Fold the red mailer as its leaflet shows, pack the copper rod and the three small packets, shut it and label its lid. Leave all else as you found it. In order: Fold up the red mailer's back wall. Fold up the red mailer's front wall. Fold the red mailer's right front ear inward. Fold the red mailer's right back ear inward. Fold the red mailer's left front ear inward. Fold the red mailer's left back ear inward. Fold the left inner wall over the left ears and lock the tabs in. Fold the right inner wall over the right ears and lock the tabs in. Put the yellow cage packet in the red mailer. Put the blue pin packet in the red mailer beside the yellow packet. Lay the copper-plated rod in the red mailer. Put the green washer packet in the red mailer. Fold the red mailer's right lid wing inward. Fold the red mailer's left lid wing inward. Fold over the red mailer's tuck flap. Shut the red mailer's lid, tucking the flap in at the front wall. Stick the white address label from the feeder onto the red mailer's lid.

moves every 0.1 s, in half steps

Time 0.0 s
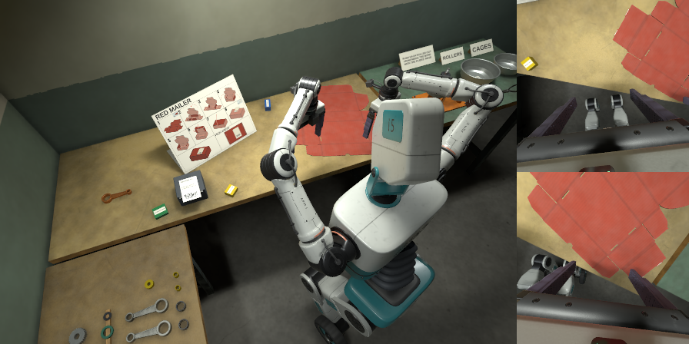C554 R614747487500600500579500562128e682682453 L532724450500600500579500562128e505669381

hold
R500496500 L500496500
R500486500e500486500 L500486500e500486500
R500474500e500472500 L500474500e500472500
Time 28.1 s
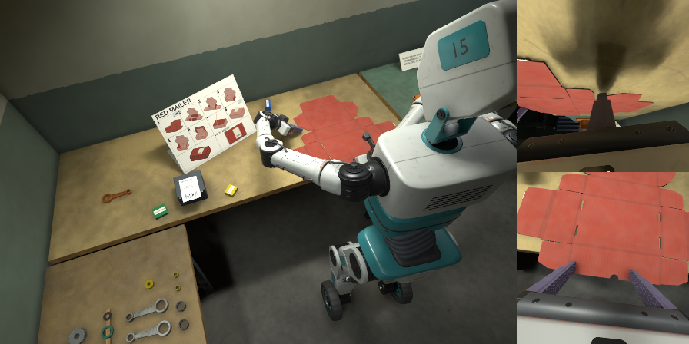C554 R592773455486590541595500532128e655686472 L535771513568564536446511583000e500702419

R499518502 L507506504
R499518502 L505506504
hold
R500506500
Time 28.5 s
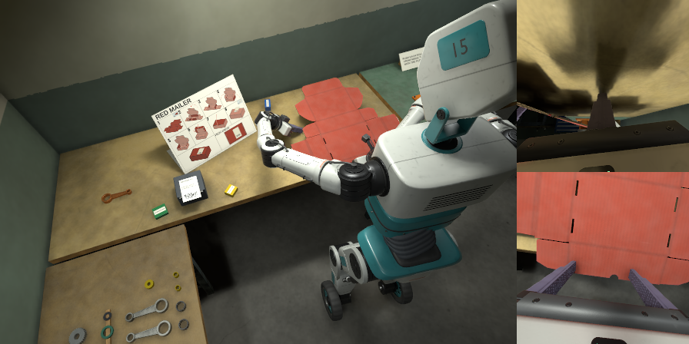C554 R592776455486590542595500532127e655687472 L536772514568564536446511583000e501703420

hold
hold
R500506500 L517500507501500498500
L536500513502500494500
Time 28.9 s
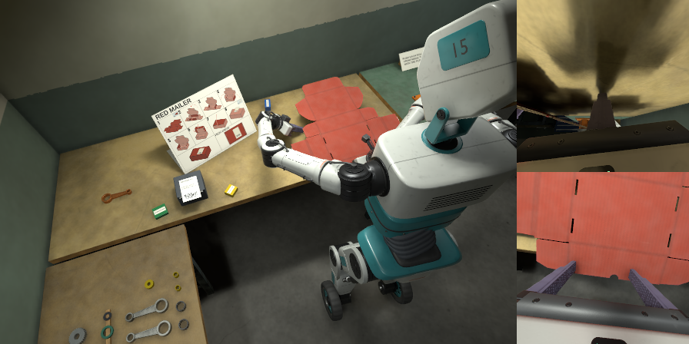C554 R592776455486590542595500532127e655688472 L538771515568563536446511584000e502703420

R500506500 L547502517504502493500
L548502519504500495500
L547500519504500495500
L543498516504500493500
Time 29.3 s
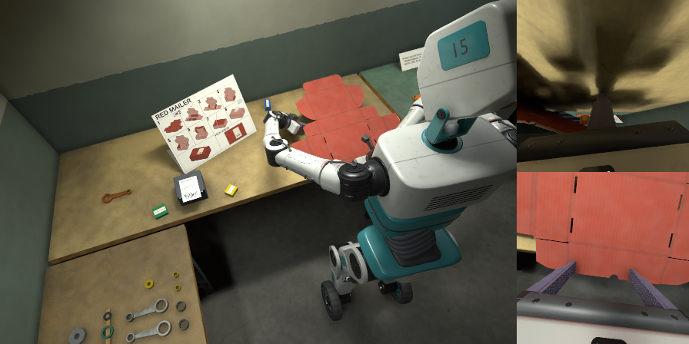C554 R592776455486590542595500532127e655688472 L547772518571560537447511584000e505705423

L532500510502500492500
R500502500 L525500508502500494500
R500494500 L513500504
R500484500
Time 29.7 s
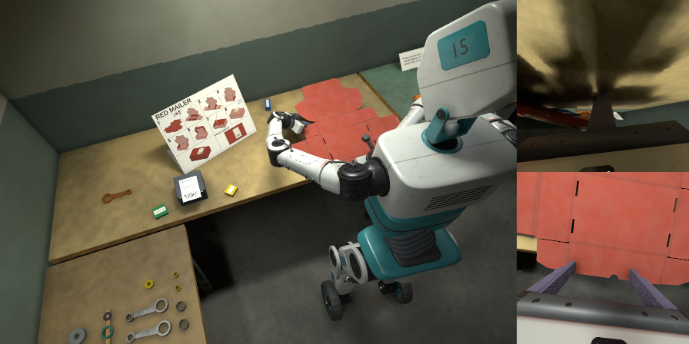C554 R592776455486590541595500532127e655687472 L553772520573556538447512584000e507707424

R499474502 L500500500
R498468508504500501500
R492462527513500504500
R483458549521500507500
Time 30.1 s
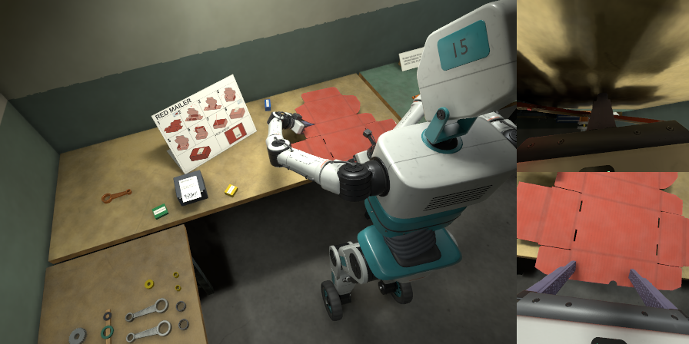C554 R591769458485588545595500532128e656683472 L553772520573556538447512584000e507707424

R477458566527500508500
R474460576532500510500
R473474582538500514500
R473490580540500514500
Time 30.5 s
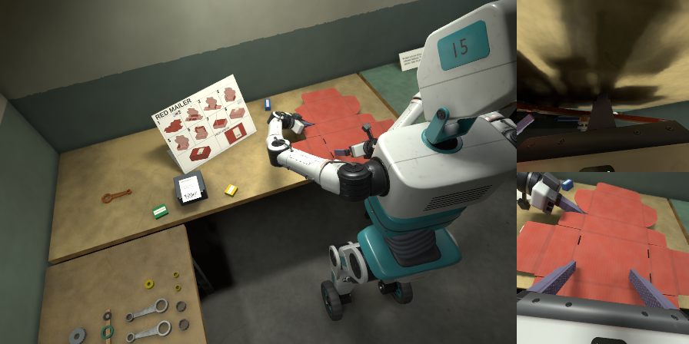C554 R586761474478573564595500532128e654679472 L553772520573556538447512584000e507707424

R476508570538500514500
R480520557532500510500
R488526532519500506500 L501500498
R496528511508500502500 L502500494
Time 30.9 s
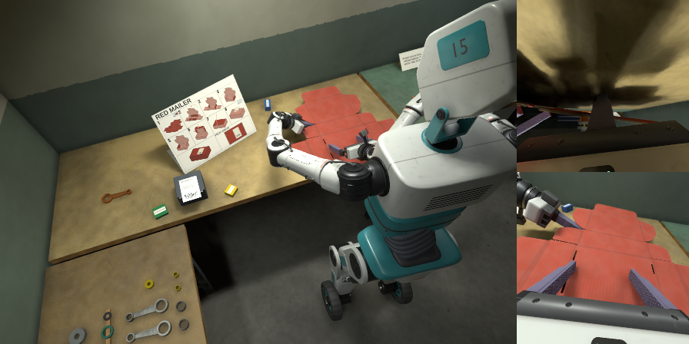C554 R581764486474555579595500532128e649684470 L553772520573556538447512584000e507707424

R501530503 L502500494
R500530500 L502500494e493494496
R501534498 Le494494498
R501536498
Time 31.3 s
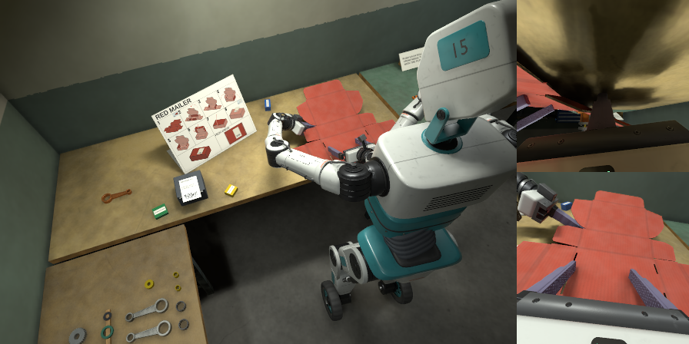C554 R581770486473553580595500532128e647689469 L553772518573556538447512584000e506707423

R503536497
R505534497
R504530495
hold
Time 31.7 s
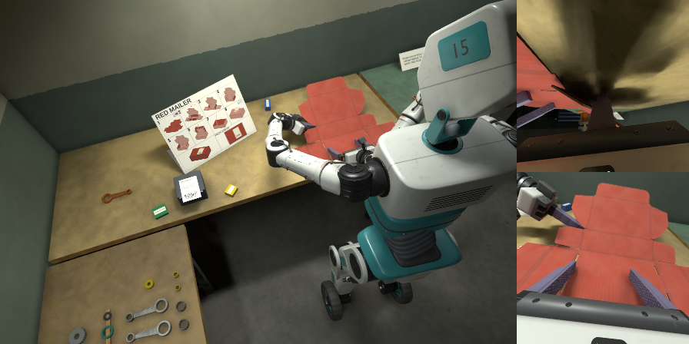C554 R581771487473551582595500532128e646691468 L554772518573556538447511584000e506707423

R506530494
hold
L500496500501500498500
L502486494499502497500
L505474485497504495500
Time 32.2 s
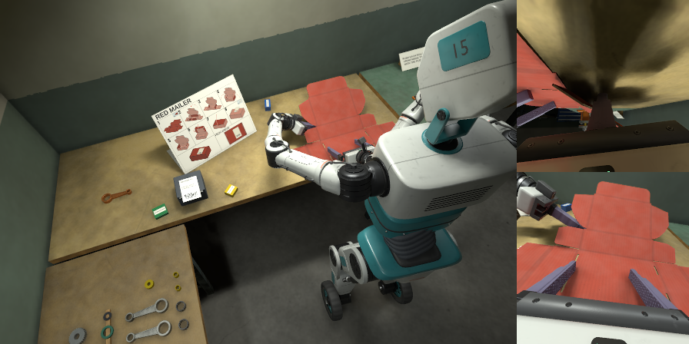C554 R581771487473550582595500532128e646691468 L554771518574555538448512584000e505706423

L507464477497506495500
L509464471497506497500
L510468468496506499500
L511472464496510501500
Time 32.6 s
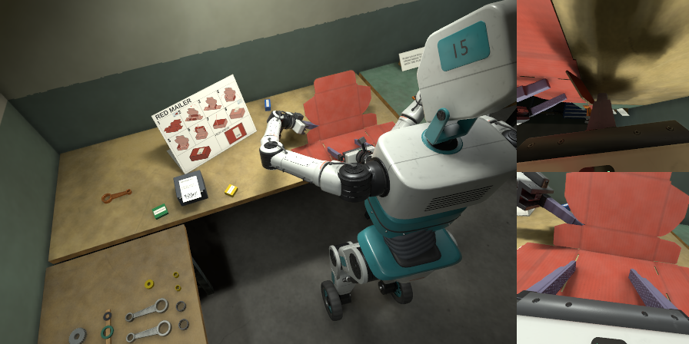C554 R581771487473550582595500532128e646691468 L556764511577555533452515586000e499703418

L514478460497514503500
L516482457501516504500
L516486455509518505500
L516488455515520507500
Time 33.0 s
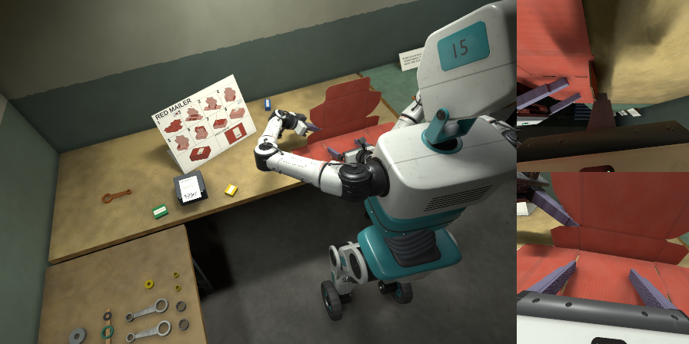C554 R581771487473550582595500532128e646691468 L558761502578557526461511591000e495700414

L518488455515518505500e479486473
L517490457513514504500
L514496460508508502500
L509500469
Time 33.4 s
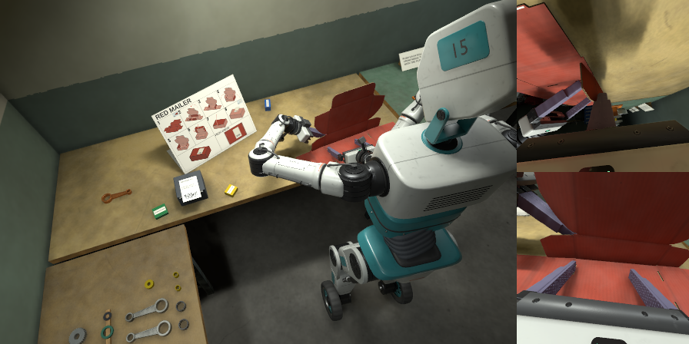C554 R581771487473551582595500532128e646691468 L562761493578557525469500595000e491698407

L500496500
L490492532494500498500
L484490558492496500500
L479488567494492500500
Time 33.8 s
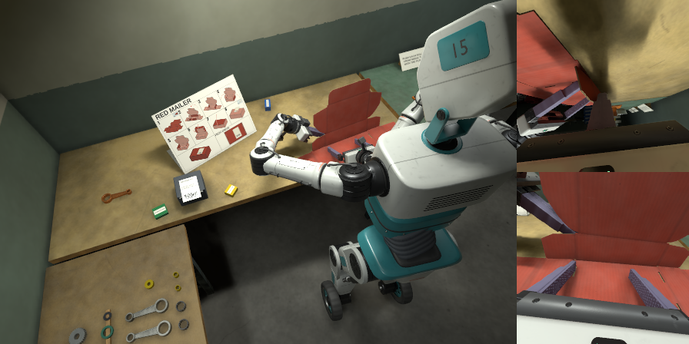C554 R581771487473550582595499531128e646691468 L561761495578557524469502595000e493699411

L476488572501492504500
L474498569504494508500
L475500568505492506500
L475504561503490505500
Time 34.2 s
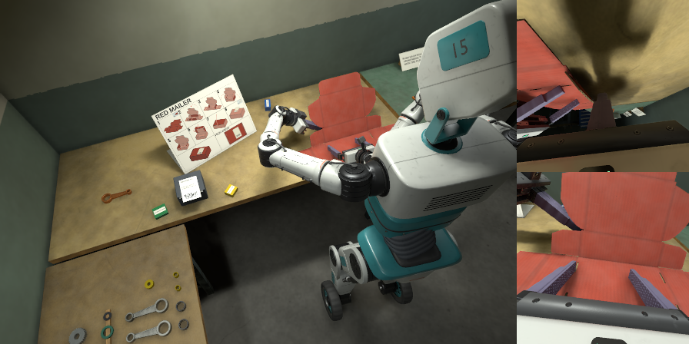C554 R582771489475550583596500529127e646692468 L556762510575560528465500594000e500700420

L481506536
hold
hold
hold
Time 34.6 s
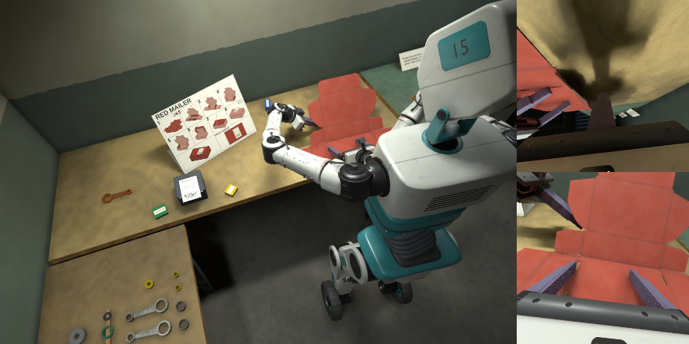C554 R582771488475550583596500529127e646692468 L554762514573561530463499593000e502700422

R493530487489492496500 L488506505497496501500
R483530493 L477506507
R475530499489490496500 L465506510499494502500
R469530505489488496500 L462508509498492499500
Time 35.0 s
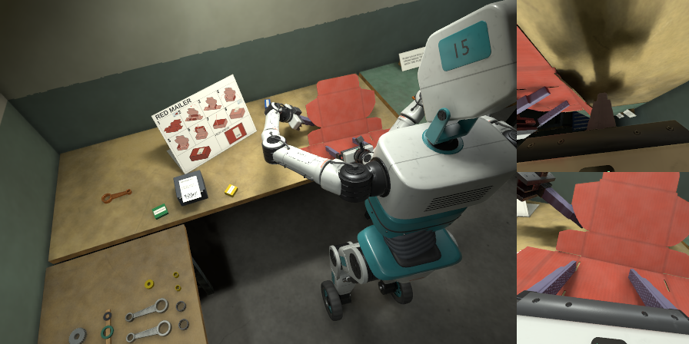C554 R578771489472550582594500533127e645691468 L549762516572561532460499592000e502700422

R473530506489490496500 L466508508498494499500
R479530502489492496500 L475506507499496502500
R491530495
R500530487 L496504501
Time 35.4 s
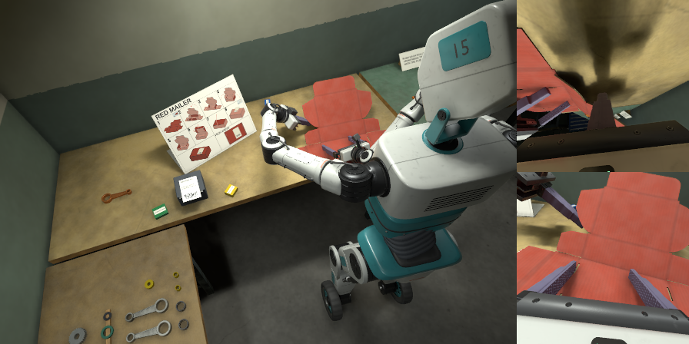C554 R575772491469551581593499536127e645690468 L545762517571562534457499590000e502700422

L500506500498500499500
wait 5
R500530492 L499504502
hold
L499504504
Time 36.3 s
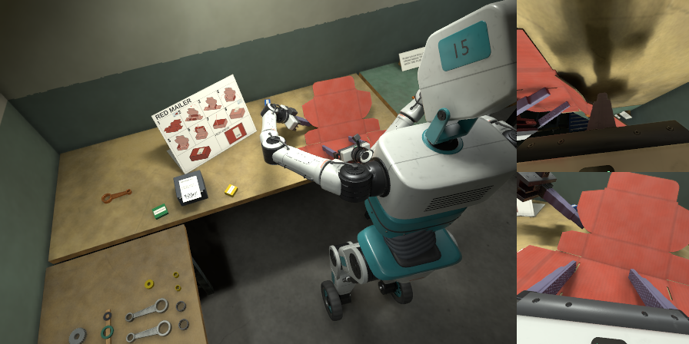C554 R575772491469550580593499537127e645690468 L545763516571562534457500590000e502700422

L499504504
hold
R500526492 L499504502
R504514495487504496500 L497510503496496499500
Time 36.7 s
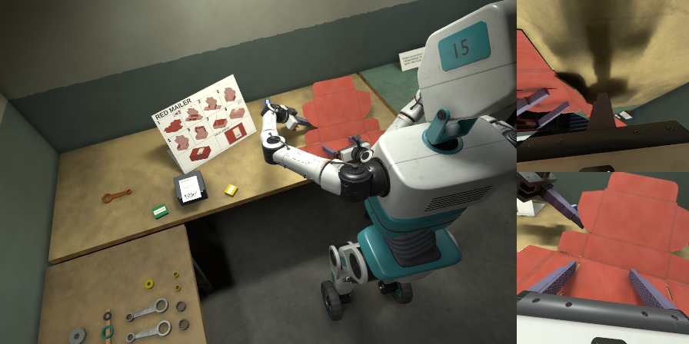C554 R575772491469551580593499536127e645690468 L545763517571562534457500590000e502701422

R508500502485510495500 L494518505492492498500
R517492520488508498500 L494522505490488497500
R526490537494506500500 L494522505490488497500
R529494542 L493520502490490497500
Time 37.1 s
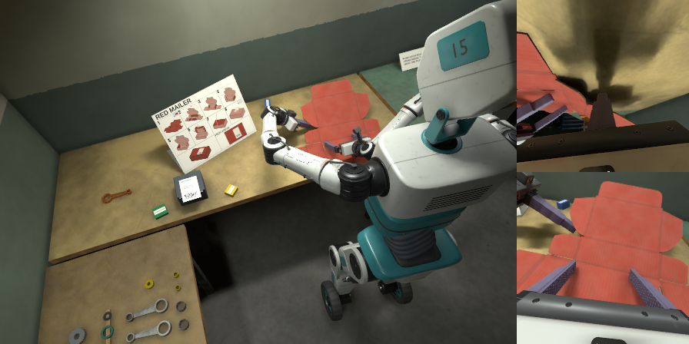C554 R579770496474557578595500531128e649686470 L544768518570563535450508586000e503702423

R528500544 L493520502492490498500
R523502541 L497512503494494498500
R512500535
R503500532
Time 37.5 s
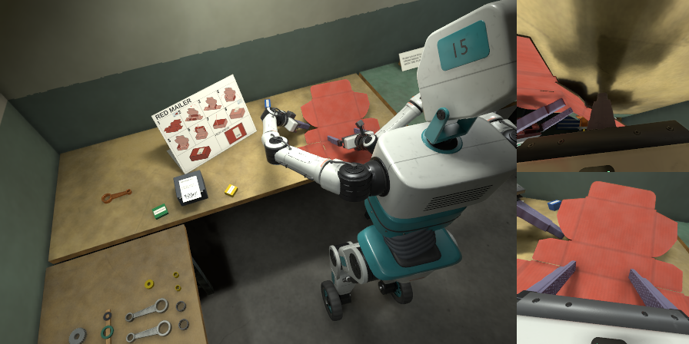C554 R583770504474557578595500531128e655684472 L544769518569563535447511584000e505703424

R497502530
R495502524 L498502499
R495500515
R497498489
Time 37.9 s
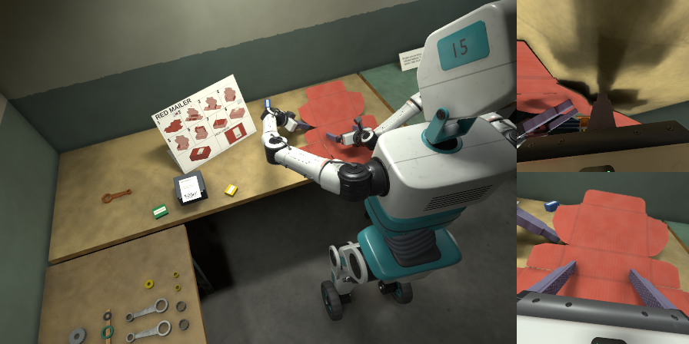C554 R582770509475557578595500531128e655684472 L544770518569563535447511584000e504703424

R498496460 L500500500
R498494441
R497496436
R498506445
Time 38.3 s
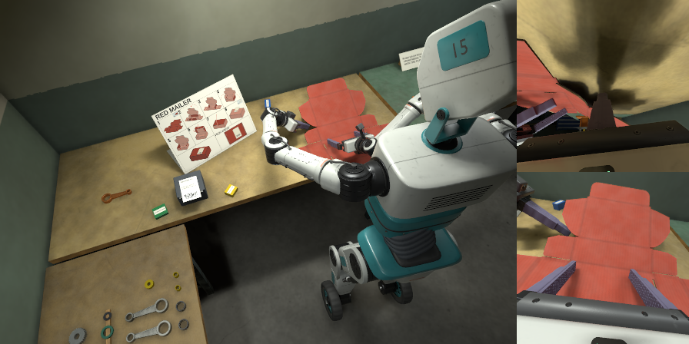C554 R581769496474557578595500531128e652684471 L544770518569563535447511584000e504703424

R500516460
R502524480
R500526492
R501530496
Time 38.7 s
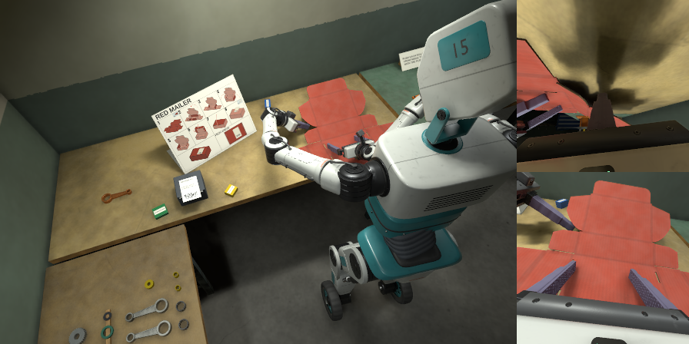C554 R581771493474555579595500531128e649688470 L544769518569563535447511584000e504703424

R503538497
R506540495492500498500
R506540494
hold
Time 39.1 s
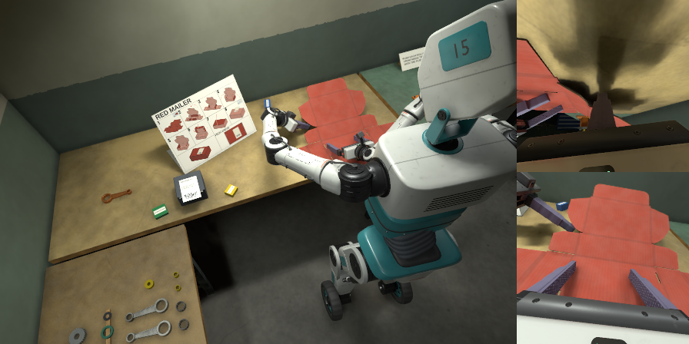C554 R581771493474553581595500531128e648689469 L544769518569563535447511584000e505703424

hold
R506540494487500494500 L513506504501500498500
R506542494488500492500 L526510504501502496500
L534514504502502494500
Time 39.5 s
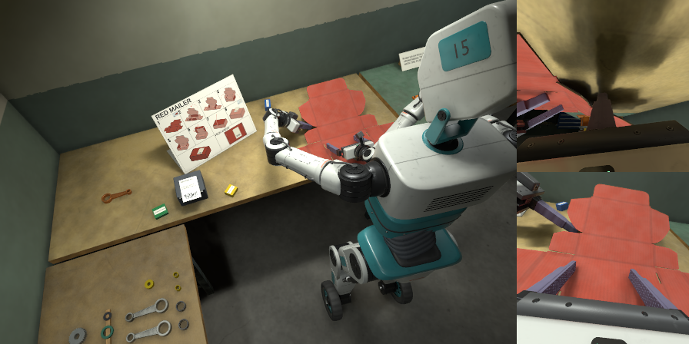C554 R581771493474553581595500530128e648689469 L547770518571561535448511585000e505704424

R508542494490498491500 L536514505504502493500e508508502
L536510505504502493500e506506502
R508542494489500488500 L530504505502500494500
L528496498500500494500
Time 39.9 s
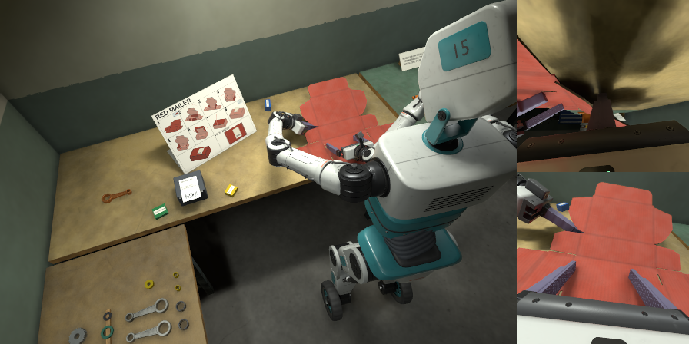C554 R580771493474552581595500531128e648689469 L554772518573558536449511585000e506706424

L524490491500500492500
L518484483498502493500
L517480474495504496500
L512478476495504496500
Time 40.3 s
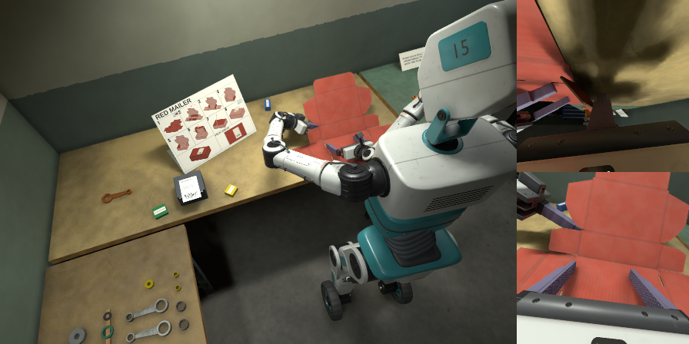C554 R580771493474552581595500531128e648689469 L558767514576555535451514586000e503705421

R511542493 L508480480
L504488489
L501496498498500499500
hold
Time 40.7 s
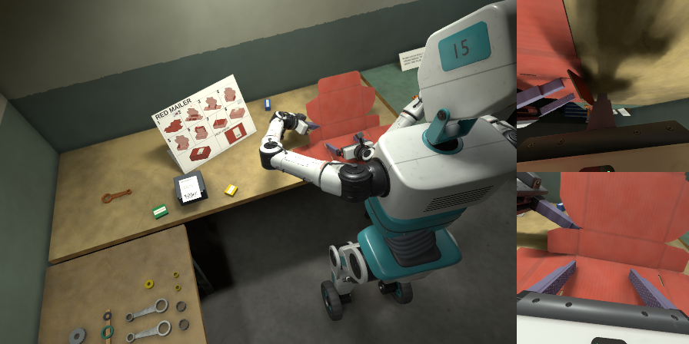C554 R580771493474552581595500531128e648689469 L558765511577554533452516586000e500703418

hold
L504494495499518502500
L509490484499536502500
L517488478503540503500
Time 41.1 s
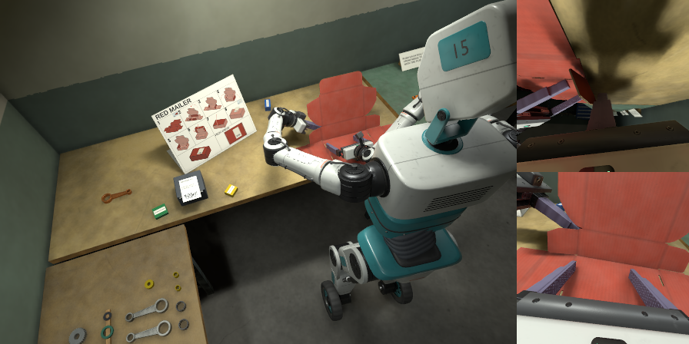C554 R580771493474552581595500531128e648689469 L559764508581556520466515593000e503703423

L520490475506534506500
L523494474515524507500
L522498476519516506500
L518498476518508503500
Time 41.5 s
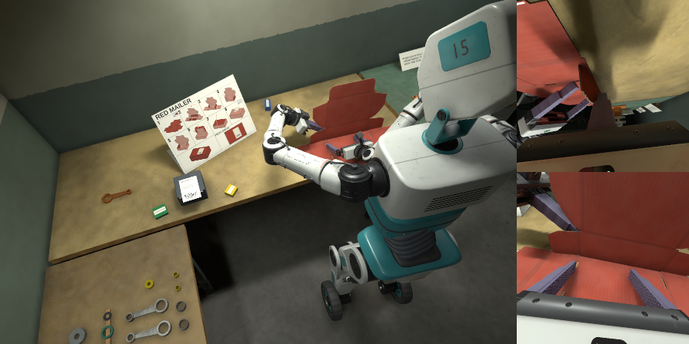C554 R580771493474552581595500531128e648689469 L563762503580558515480502598000e503701423

L517498478514502502500
L513500485
L509500492
hold
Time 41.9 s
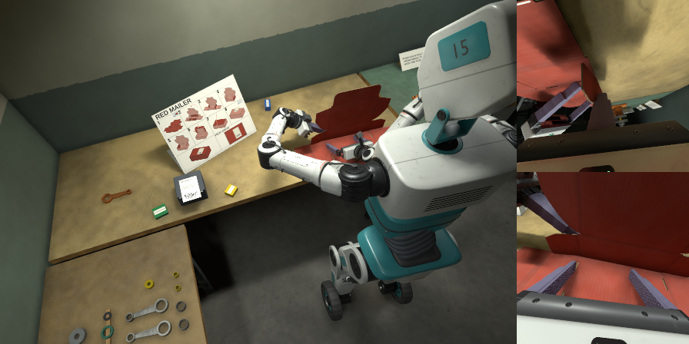C554 R580772493474553581595499531128e648689469 L564762501580558519480497598000e499701418

hold
L512502487496504499500
L516502476492504498500
L518506468
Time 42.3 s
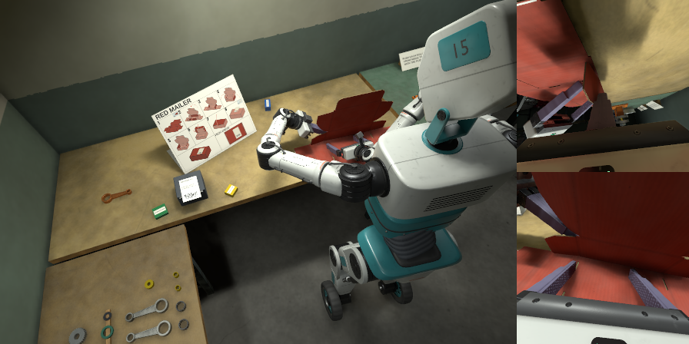C554 R581772493474553581595499531127e648689469 L564762499580558518480498598000e498701417

L519508466
L518512464
L518514464
L508512481
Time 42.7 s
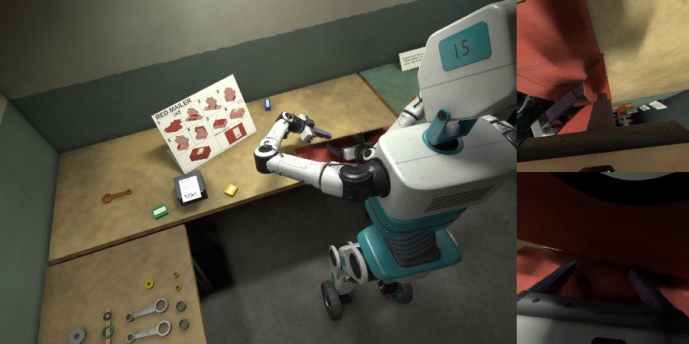C554 R581772492474553581595499532127e648689469 L567763493580558517480498598000e495701413

hold
hold
hold
L495502522
L487496548
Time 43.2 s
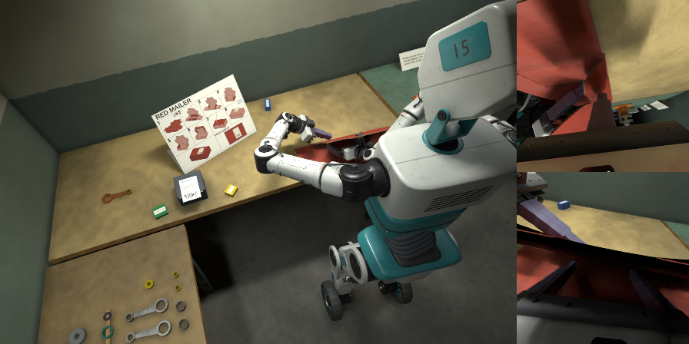C554 R581772492474553581595499532127e648689469 L567763493580557516481499598000e496701414

L479502569497498503500
L471512573498494506500
L462514570501488509500e532492539
L452514560505486512500
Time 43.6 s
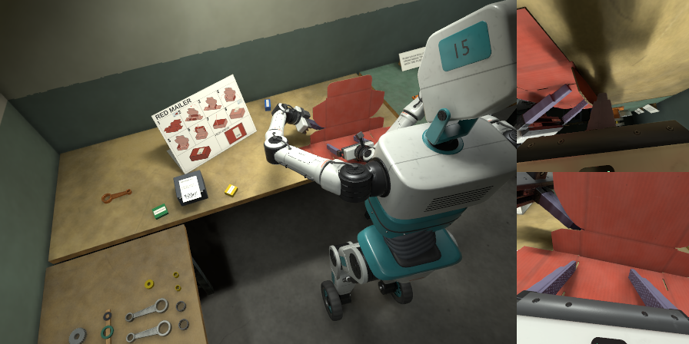C554 R581772492474553581595499532127e648689469 L561763508577560519477499597000e505701424

L439500540511490518500
L428486517518498524500
L420482496508502530500
L419488483494500534500
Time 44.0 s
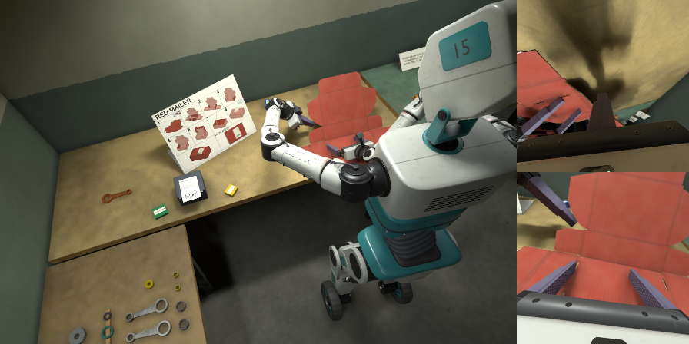C554 R581772492474553581595499532127e648689469 L546760512566571527475487596000e500695422

L426492475482496536500
L435496474479496533500
L461498484485498521500
L487504496
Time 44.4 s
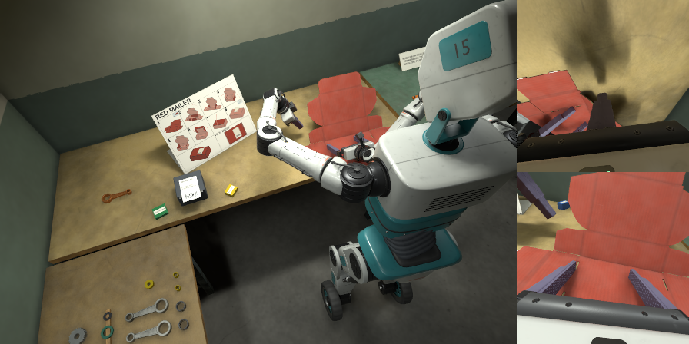C554 R581772492474553581595499532127e648689469 L534758507548585520476491597000e498686421

hold
L499506504498500499500
hold
R509538499490502493500 L499504502497502501500
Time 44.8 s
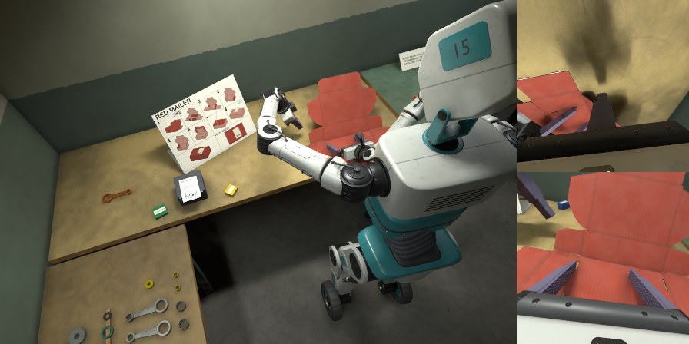C554 R581772492474553581595499532127e648689469 L533758507547586518476493597000e498686421

R515524486486504491500 L502500486495512509500
R523506472480506492460 L504498468495524517500
R531482455477508493460 L505492451492536525500
R531460447476508495460 L508490442491544529500
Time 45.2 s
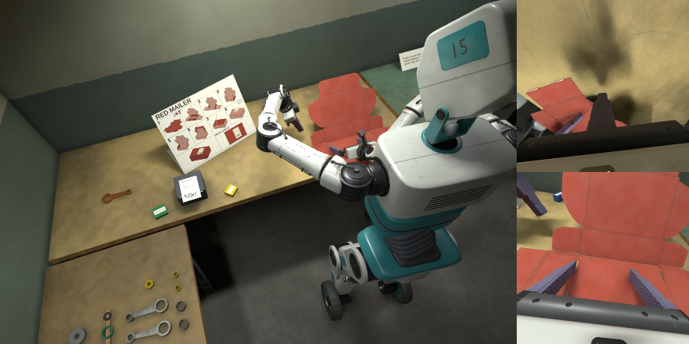C554 R585770487478562575596500528128e650686471 L534758500538592507493495600000e498682422

R526462435471504497500e515472507 L521494446494548527500e511464512
R526480424465500499460e542478513 L533502454498548527500
R526496416458494502460 L545506462503550524500
R526504410455492505460 L556508469508552521500
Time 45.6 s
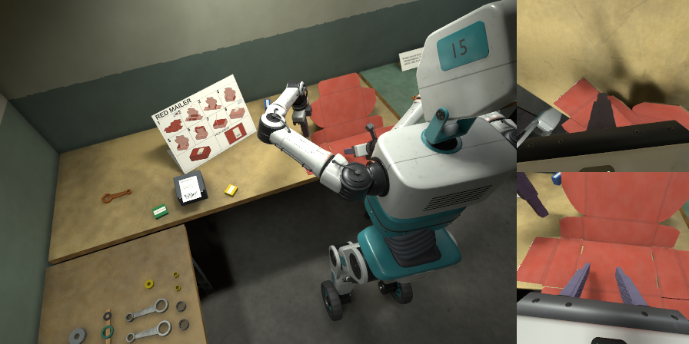C554 R590765471478579557596506527051e659680473 L541757490519598496530498595000e501675424

R525510405453492504460 L558514470509552519500
R525508407455492505468 L559512472509552518500
R523512411457492503500 L564512476506552514500
R520518422463492503500 L570514482503552511540
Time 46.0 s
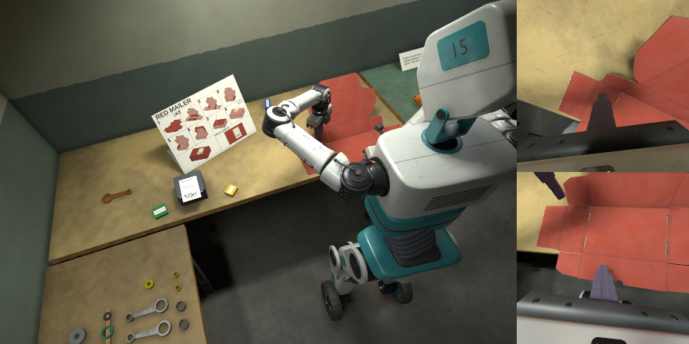C554 R596767450473593527594519529000e672681475 L554760484504600498565499576000e506672429

R514534448480494504500 L580516493499550504540
R506550473497498503500 L587518504494550498540
R501558496510500503500 L592520508491550495540
R497554510515500505500 L591522509490546493540
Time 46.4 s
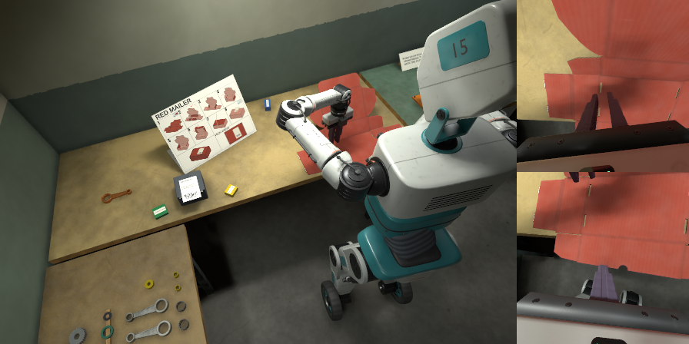C554 R597776443470593521592523530000e673690474 L572763484502600494589501546034e518676439

R498544514515500505500 L575526507492538493540
R498534514514500502500 L556532507495528496540
R499520510 L532538504499516497540
L512542502499506497536
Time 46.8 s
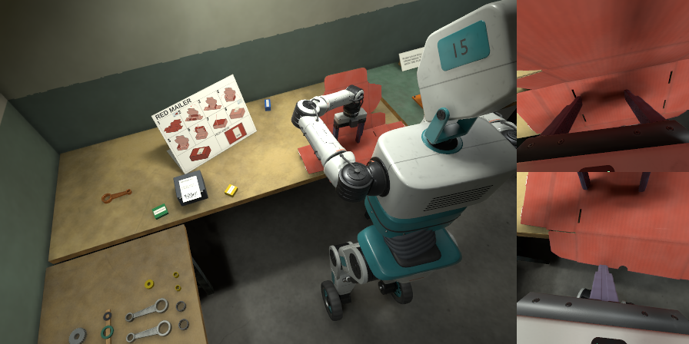C554 R597783445467590529592523533000e671696473 L586770485503599488597500525112e530682444

L497536501
L496528501
L497524501
L497528501
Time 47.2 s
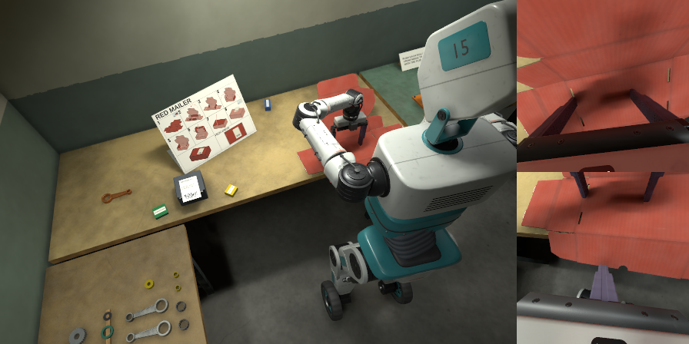C554 R597783445468590530592522533000e671696473 L586773485503599488597500524128e531684445

hold
hold
R502506494 L488528505
R504506487 L478528510500498500500
L461528517
